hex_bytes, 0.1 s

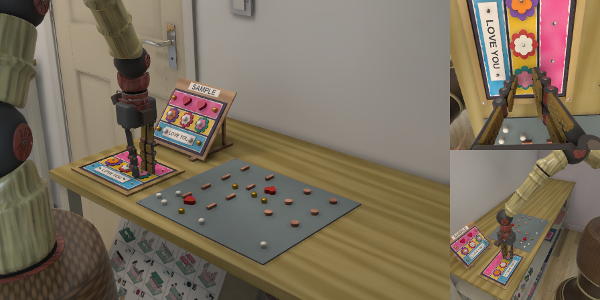R -232 690 1532, 0 100 0, 70 0 71, 27. Base. Camera 716, -1 39 92, 100 3 0

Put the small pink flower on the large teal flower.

800800800800800800C23800800800
